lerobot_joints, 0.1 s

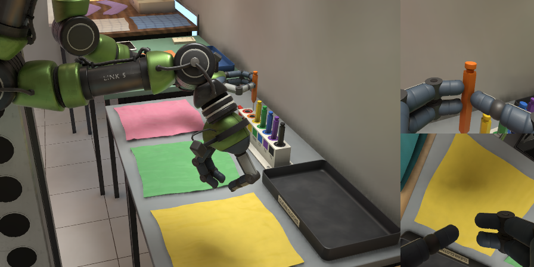R joints 10 -33 130 -29 -68 -132, 293 -308 147, 1 0 -100, -59 81 0, 17, tips 0 -18 129, 12 17 131, -12 17 131. L joints 14 -9 77 95 -78 -22, 534 133 166, 91 -41 0, -41 -91 0, 7, tips 0 12 129, 12 -12 131, -12 -12 130. Torso joints 760. Base. Camera 48 -990 634, 25 85 -46, 96 -28 0
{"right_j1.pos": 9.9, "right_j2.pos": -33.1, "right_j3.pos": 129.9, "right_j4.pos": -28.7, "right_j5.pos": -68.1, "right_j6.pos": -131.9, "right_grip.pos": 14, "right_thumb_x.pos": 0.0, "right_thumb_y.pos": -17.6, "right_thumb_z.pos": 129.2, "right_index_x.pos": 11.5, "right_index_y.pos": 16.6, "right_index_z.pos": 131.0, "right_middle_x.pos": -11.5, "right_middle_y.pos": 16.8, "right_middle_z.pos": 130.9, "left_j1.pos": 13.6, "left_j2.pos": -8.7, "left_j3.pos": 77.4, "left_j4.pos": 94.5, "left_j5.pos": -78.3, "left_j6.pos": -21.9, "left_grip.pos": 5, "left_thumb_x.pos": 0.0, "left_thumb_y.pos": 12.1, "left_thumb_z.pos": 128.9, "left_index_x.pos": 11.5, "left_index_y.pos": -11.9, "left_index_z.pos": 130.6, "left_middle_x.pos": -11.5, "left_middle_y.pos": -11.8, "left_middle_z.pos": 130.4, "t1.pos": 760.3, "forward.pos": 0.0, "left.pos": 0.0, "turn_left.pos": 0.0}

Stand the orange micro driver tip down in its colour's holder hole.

{"right_j1.pos": 9.9, "right_j2.pos": -33.1, "right_j3.pos": 129.9, "right_j4.pos": -28.7, "right_j5.pos": -68.1, "right_j6.pos": -131.9, "right_grip.pos": 14, "right_thumb_x.pos": 0.0, "right_thumb_y.pos": -17.7, "right_thumb_z.pos": 129.1, "right_index_x.pos": 11.5, "right_index_y.pos": 16.7, "right_index_z.pos": 131.0, "right_middle_x.pos": -11.5, "right_middle_y.pos": 16.9, "right_middle_z.pos": 130.8, "left_j1.pos": 13.7, "left_j2.pos": -8.6, "left_j3.pos": 77.1, "left_j4.pos": 94.5, "left_j5.pos": -78.4, "left_j6.pos": -22.0, "left_grip.pos": 0, "left_thumb_x.pos": 0.0, "left_thumb_y.pos": 8.9, "left_thumb_z.pos": 127.3, "left_index_x.pos": 11.5, "left_index_y.pos": -9.6, "left_index_z.pos": 129.3, "left_middle_x.pos": -11.5, "left_middle_y.pos": -9.1, "left_middle_z.pos": 129.1, "t1.pos": 760.2, "forward.pos": 0.0, "left.pos": 0.1, "turn_left.pos": 0.0}
